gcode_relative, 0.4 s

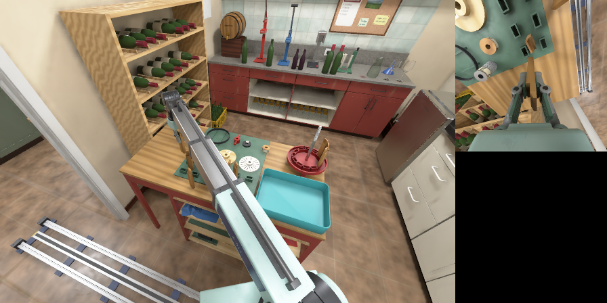R 809 288 215, 0 0 -100, -65 76 0, 13. Base. Camera 37 157 828, 72 -11 -69, -15 -99 0

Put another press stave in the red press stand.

G91 G1 X6.2 Y-110.6 Z4.4 A-0.1 B0.1 C-1.3 S0.0
